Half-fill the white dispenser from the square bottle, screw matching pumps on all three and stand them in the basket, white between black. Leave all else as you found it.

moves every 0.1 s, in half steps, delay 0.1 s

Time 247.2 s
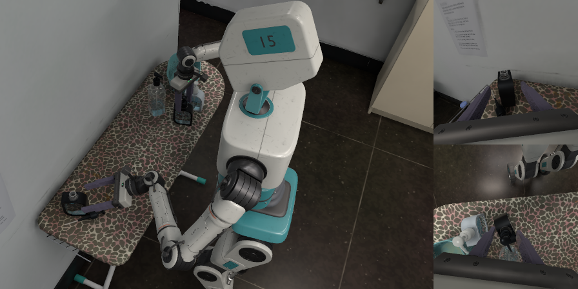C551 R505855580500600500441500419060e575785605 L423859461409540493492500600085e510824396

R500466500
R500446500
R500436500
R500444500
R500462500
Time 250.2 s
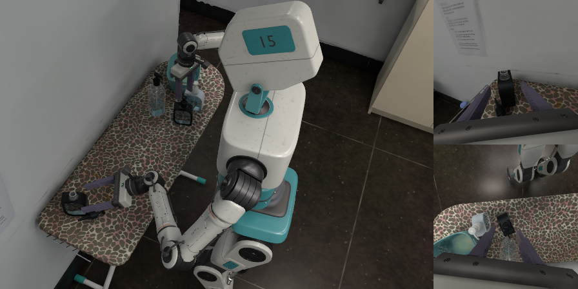C551 R505839580500600500441500419060e574780606 L423859461409540493492500600085e510824396

hold
hold
hold
hold
hold
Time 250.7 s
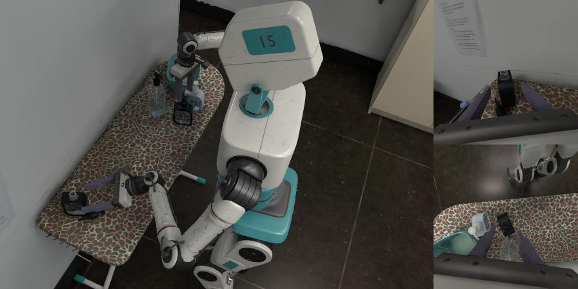C551 R505839580500600500441500419060e574780606 L423859461409540493492500600085e510824396

hold
L487508498
L473516496
L463522498
R497500499500498500500 L459526497
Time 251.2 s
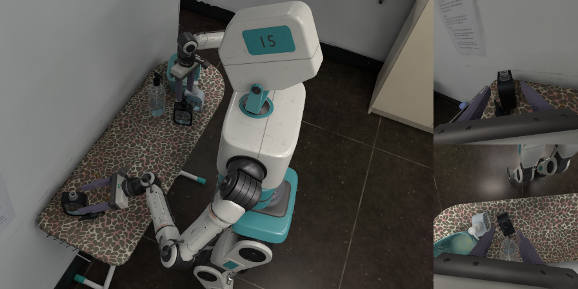C551 R505839580500600500441500419060e574780606 L418862461409540493492500600085e508823397

R492498490501490502500 L455528499
R489496480499480504500 L457526498500498500500
R482494466498466507500 L465522497
R474492454499454509500 L472516499502500499493
R466490444498444513500 L485510499
